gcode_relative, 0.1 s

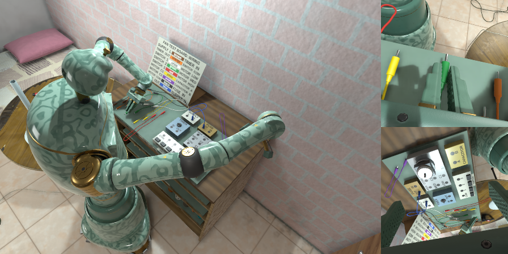R 594 -181 1178, -18 34 -92, -89 -46 1, 110. L 184 389 864, -61 -39 -68, -54 84 0, 10. Base. Camera 207 -653 1948, 22 60 -77, 96 -26 7

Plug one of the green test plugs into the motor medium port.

T2 G91 G1 X11.8 Y-10.4 Z16.2 A2.0 B-3.4 C-0.8 S0.0
